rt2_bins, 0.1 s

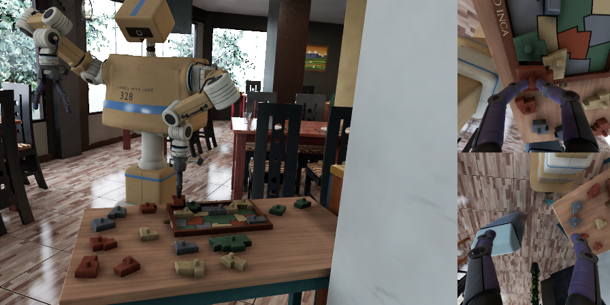R 359 -197 1090, 0 0 -100, 0 100 0, 126, tips 0 -74 146, 0 74 147. L 228 243 798, 1 0 -100, 88 48 1, 8, tips 0 10 146, 0 -14 146. Base. Camera 1349 796 1261, -92 -30 -23, -32 95 5

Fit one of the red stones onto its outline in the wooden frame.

0 128 128 128 128 128 128 0 128 128 128 128 128 128 128 128 128 128 128 128 255 128 128 128 128 128 128 128 128 128
